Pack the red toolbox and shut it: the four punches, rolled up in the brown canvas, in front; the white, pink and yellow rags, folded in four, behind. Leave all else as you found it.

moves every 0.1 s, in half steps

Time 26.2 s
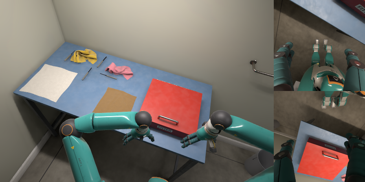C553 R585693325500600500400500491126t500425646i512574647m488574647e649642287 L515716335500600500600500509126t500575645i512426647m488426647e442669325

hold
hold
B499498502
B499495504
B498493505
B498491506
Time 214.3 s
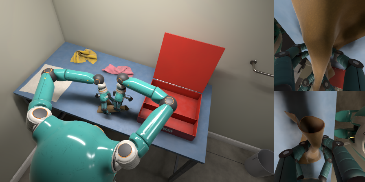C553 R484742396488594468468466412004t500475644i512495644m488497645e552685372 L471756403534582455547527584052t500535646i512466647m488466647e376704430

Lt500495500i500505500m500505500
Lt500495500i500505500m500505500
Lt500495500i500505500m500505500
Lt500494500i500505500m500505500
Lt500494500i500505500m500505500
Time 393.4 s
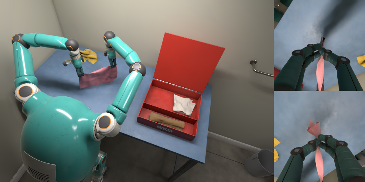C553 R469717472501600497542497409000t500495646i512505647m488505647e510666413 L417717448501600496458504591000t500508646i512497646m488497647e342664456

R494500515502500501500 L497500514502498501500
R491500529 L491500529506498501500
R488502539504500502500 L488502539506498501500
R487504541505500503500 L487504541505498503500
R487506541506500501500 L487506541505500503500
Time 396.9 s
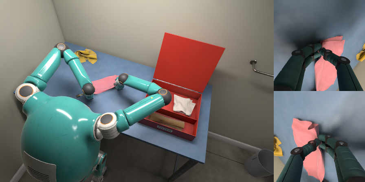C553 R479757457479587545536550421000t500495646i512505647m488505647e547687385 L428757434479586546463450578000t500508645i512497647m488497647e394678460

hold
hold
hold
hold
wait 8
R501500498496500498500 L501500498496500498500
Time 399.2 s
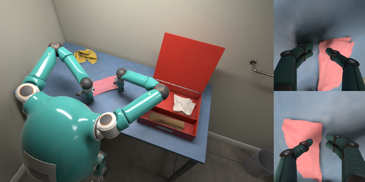C553 R481756453488596526541529413032t500475646i512524646m488524646e543682390 L430756430488596527459471586032t500525645i512476647m488476646e385679463

R506500489488500496500 L505500491488500496500
R505498491489500494500 L505500491488500496500
R505498491489500494500 L505498491489500494500
R504500493491500495500 L505498491491500495500
R504502493493500496500 L504500493493500496500
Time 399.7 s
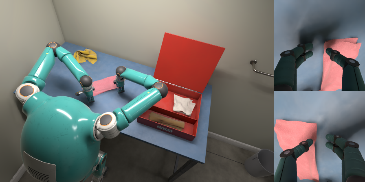C553 R482756451492598517542519411032t500475646i512524646m488524646e541681392 L431756427492598518458480589032t500525645i512476647m488476646e381681464

R503500495495500497500 L503502495495500497500
hold
hold
hold
R500482500497504494500t500496500i500504500m500504500 L499480502497504494500t500504500i500496499m500496500
R497462501493508487500 L498460504492510489500
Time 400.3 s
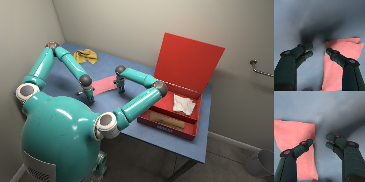C553 R483755450494599515541516410033t500474646i512525646m488524647e540680393 L431755426495599515459484590033t500526645i512476647m488475646e378681464

R492454502491516486500 L494454511490516488500i500497500
R489458499490524490500 L491458520490522490500
R488470498491528495500 L490470531491528495500
R485480499493532501500 L489480537493532501500e447490497
R483486498495534502500 L489486542494534503500
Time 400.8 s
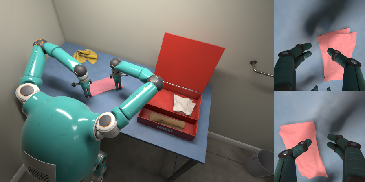C553 R480745450503600507521506402039t500471646i512528646m488527647e534674398 L429745433503600506479494598040t500529645i512473647m488472646e362677464

R481486497494534503500e483482511 L491484543495534504500
R483486498494534503500e485488510 L489486542495534504500
R483484498496534503500e489492508 L489484542496534503500
R481486497496532503500e490490506 L489486542496534503500
R483484498495532504500 L489486542495534504500
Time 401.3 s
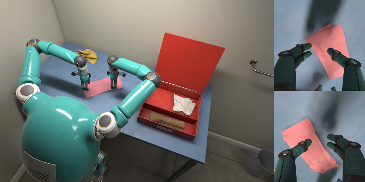C553 R475741449502600501489502401039t500471646i512528646m488527647e530671401 L426741444502600501511499599040t500529645i512473647m488472646e353677463

R483486498494534503500 L489486542495534504500
R483488498494534503500 L492486541496534503500
R480490499496534503500 L499488540496534503500
R479492498498534504500 L508492540496534503500
R478496499499534502500 L519496537498534499500
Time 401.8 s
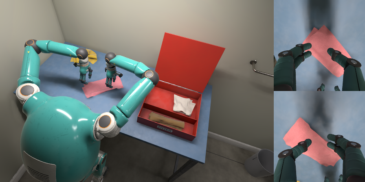C553 R470738448498600497458497409039t500471646i512528646m488527647e527669402 L425738455498600496541504591040t500529645i512473647m488472646e352678463

R478498499502534501500 L526498536499534497500
R477500501502534501500 L530500537500534500500
R478500499501532503500 L530500537500534500500
R478500499501534503500 L530500537501536498500
R475500500502534501500 L530500537499534497500
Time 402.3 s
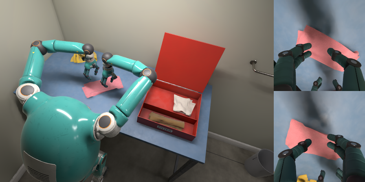C553 R463738448496600499431497427039t500471646i512528646m488527647e524668404 L433737465498600496569504573040t500529645i512473647m488472646e359681465

R475500500502534501500 L530500537499534497500
R475500500501534503500 L529500536501534498500
R479500500501530503500e486488506 L528500533500530500500
R482500500500528500500 L527500530500528500500
R484500500500522500500 L520500522501522498500
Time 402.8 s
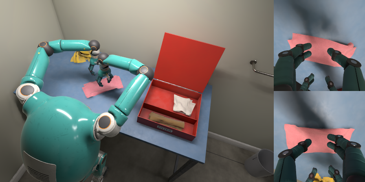C553 R457737448496600501413497451039t500471646i512528646m488527647e520665406 L440737474497600495587505549040t500529645i512473647m488472646e368683465

R488502501502516501500 L514500516501516498500
R494500499502508501500
L503500504500504500500
hold
L500500500
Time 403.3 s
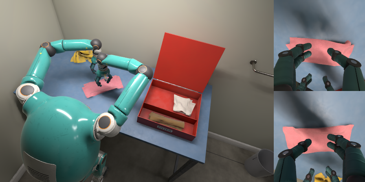C553 R455738448495600502410497457039t500471646i512528646m488527647e519665407 L442737477498600495591504542040t500529645i512473647m488472646e370683465

L501502498
R500508500502502501500 L504508493498500499500
R500516500 L507516488496500498500
R502526501504502502500 L512524482496500498500
R501530503505502503500 L514530478495502497500
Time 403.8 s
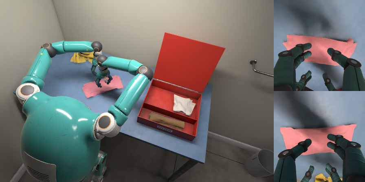C553 R455742449494600504409497459039t500471646i512528646m488527647e520666407 L444742474499600493591504542040t500529645i512473647m488472646e371685465

R502532501505502503500 L515534476495502497500
R500532500505502503500 L515534476495502497500
R500532500505502503500 L513534475493502496500
R502530501505502503500 L513530475493502496500
R502524501505502503500 L510524481
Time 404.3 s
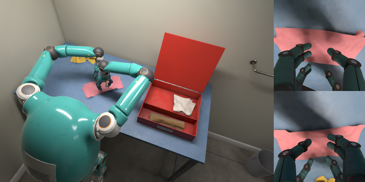C553 R456750449492599509408496460039t500471646i512528646m488527647e522670407 L448750467502599487592504540040t500529645i512473647m488472646e373691466

R500518500504502502500 L509518487498500499500
R500508500 L504508493498500499500
hold
R500500500
hold
R500502500 L499502502
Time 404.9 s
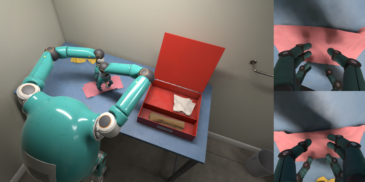C553 R456752449492599510408496461039t500471646i512528646m488527647e522672407 L449752466502599487592503539040t500529645i512473647m488472646e373692466

R496510503 L496510503
R491520504 L493520505
R491524504 L491526504
R494526503 L494526503e493506501
R498526504 L497526501
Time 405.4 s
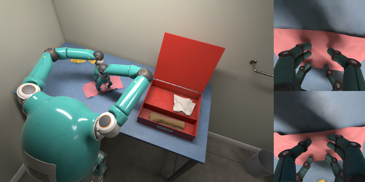C553 R454757450492599510408496461039t500471646i512528646m488527647e521675409 L447757466502599486592504540040t500529645i512473647m488472646e372694466

R499524502 L500524500500502500500
R500516500e496500503 L500516500
R501512498500500500500e500498500
Li500500501
hold
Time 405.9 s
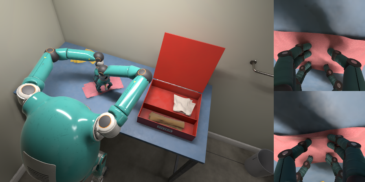C553 R454759450492599512408497461039t500472645i512528646m488527647e520675410 L447759466502599487592504539040t500529645i512473646m488472646e372695466

Rt500503501i500497501m500496500 Lt500497500i500503501m500504500
Rt500504500i500496500m500495500 Lt500496500i500504501m500505500
Rt500504500m500495500
Rt500505500i500496500m500495500 Lt500496500i500504500m500505500
Rm500495500 Lt500496500m500505500
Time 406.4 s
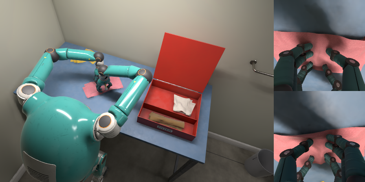C553 R454759450492599511408497461029t500477645i512524646m488521647e520675410 L447759466502599487592504539030t500524645i512476646m488478646e372695466

Rt500504501i500496501m500495500 Li500503501
Rt500504501m500495500 Lt500496500i500503501m500505500
Ri500496501m500495500 Lm500505500
Rt500505500i500495500m500495500 Lt500496500i500503501
Rt500505500i500495500m500495500 Lt500496500i500503501m500505500
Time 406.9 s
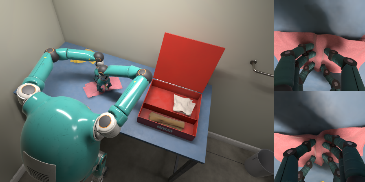C553 R454759450492599511408497461017t500483645i512519646m488514647e520675410 L447759466502599487592504539021t500520645i512479645m488484646e372695466

Rt500505500i500496500m500495500 Lm500505500
Rt500504501i500496501m500495500 Lt500496500i500503501m500505500
Rt500504501i500496501m500494500 Lm500505500
Rt500502500m500494499 Lt500496501i500503501m500505500
Rt500499500i500495500m500493499 Lt500496500m500506499
Ri500495500m500492499 Lt500495500i500502501m500507499
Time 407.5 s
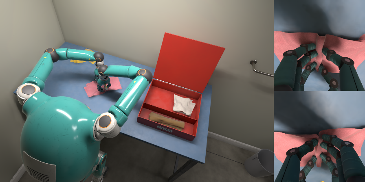C553 R454759450491599511408496461006t500488645i512513646m488508647e520675410 L447759466502599487592503539011t500515646i512484646m488489648e372695466

Ri500496500m500494499 Lt500499500i500503501m500507499
Ri500496500m500494499 Lm500502499
Li500503501
Ri500496500 Li500504501
Li500499501m500503499
Ri500496500 Lt500493497i500502499m500508497
R503512499t500505498i500498499m500494497 Lt500487495i500506498m500512496
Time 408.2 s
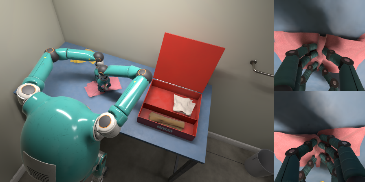C553 R454759450491599511408496461003t500486645i512508646m488504647e520675410 L447759466502599487592503539009t500515646i512487646m488490647e372695466

Rt500511496i500494497m500490495 Lt500484493i500510497m500515494
Rt500515493i500490495m500486493 Li500509497
Ri500491496
hold
hold
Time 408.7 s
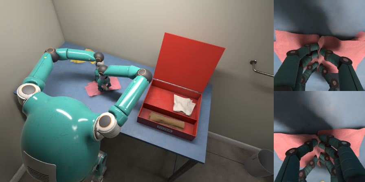C553 R454759450492599512408497461000t500488645i512507645m488503647e520675410 L447759466502599487592503539000t500508643i512491644m488492647e372695466

hold
R502500496 L498498504
R502492496 L496488503
R501480498 L498478504i500506498
R501472498 L499470502
R501466498 L500464500
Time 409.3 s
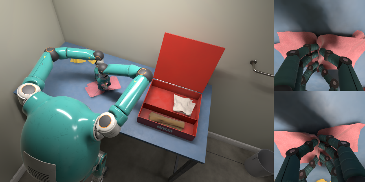C553 R454755450492599511408497461000t500488644i512506645m488503647e520673409 L447755466502599486592503539000t500508643i512491644m488492647e372693466

R501462498 L499460502m500513494
R501458498 L499456502
R501458498 L499456502
R501456498 L497454501
R500456500 L499452502
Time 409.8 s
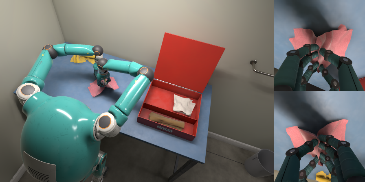C553 R454743450491599511408496461000t500488644i512506645m488503647e521668407 L447744466502599486592503539000t500508643i512491645m488492647e372688466

R500456500 L499452502500498500500
R503454499 L499452502
R503454499500498500500 L499452502500498500500
R503456499500496500500 L499454502500496500500
R503458499e496478491 L499456502
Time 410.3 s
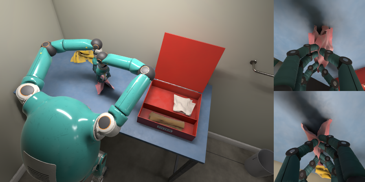C553 R454731450491599511409496459000t500489644i512506645m488503647e522662404 L447731466503599487591503540000t500508643i512491644m488492647e372681465

R503462499500498500500e497476489 L500460500500496500500
R503466499500496500500e500484491 L498464499
R503468499 L498466499500496500500
R503476499498498499500 L499472502
R502480501 L499478502
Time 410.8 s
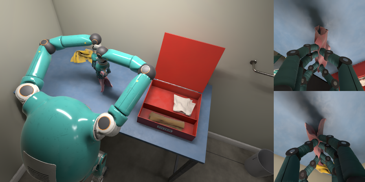C553 R455721450491599511410496457000t500489644i512506645m488503647e521658402 L447722466503599487590503543000t500508643i512491644m488492647e372677464

R500488500500498500500 L499486502500498500500
hold
hold
hold
hold
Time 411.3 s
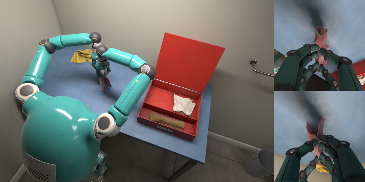C553 R455720450491599511410496456000t500489644i512506645m488503647e521657401 L447720466503599487590503544000t500508643i512491644m488492647e372676464

hold
hold
hold
hold
hold
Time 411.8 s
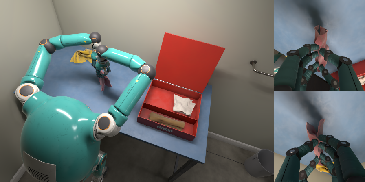C553 R455720450491599511410496456000t500489644i512506645m488503647e521657401 L447720466503599487590503544000t500508643i512491644m488492647e372676464

hold
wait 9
R504496500499496497500 L500492500502496501500
R506488501499490497500 L500484500502490501500
R508482502499486497500 L498478499501486498500
R510478503501484498500 L497474501501484498500
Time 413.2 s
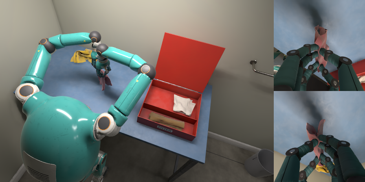C553 R456717451492599510413497451000t500489644i512506645m488503647e521657401 L447718466504599488587502549000t500508643i512491644m488492647e372674463

R511474506502482496500 L500472500501480498500
R514474508502478496500 L502472501502478496500
R516474508502476496500 L504472502502476496500
R518474509502476496500 L504472500502476496500
R519474510502476496500 L507472499504474497500
